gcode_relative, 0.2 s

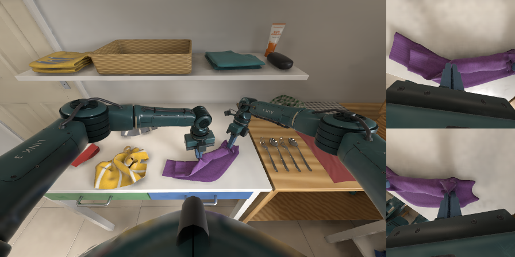R 544 -180 853, -24 24 -94, 67 -66 -34, 3. L 471 -24 876, 1 0 -100, 23 -97 0, 2. Base. Head 0 43. Camera 112 0 1367, 73 0 -68, 0 -100 0

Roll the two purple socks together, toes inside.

T1 G91 G1 X0.0 Y0.0 Z0.0 A0.0 B0.0 C0.0 S0.4
T2 G91 G1 X-10.0 Y-3.5 Z8.0 A0.0 B0.0 C0.0 S5.6
